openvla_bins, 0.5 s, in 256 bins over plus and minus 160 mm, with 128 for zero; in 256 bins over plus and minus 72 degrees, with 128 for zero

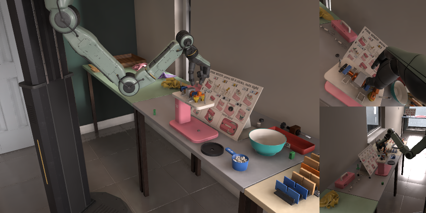R 196 -130 1522, -4 93 37, 82 -18 55, 20, tips 19 29 148, 20 83 150, 8 53 90, -13 49 79. Base. Camera 1549, -3 -92 -39

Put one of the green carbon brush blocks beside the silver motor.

100 118 228 122 94 119 46 128 128 128 128 128 128 128 128 128 128 128 128 128 128 128
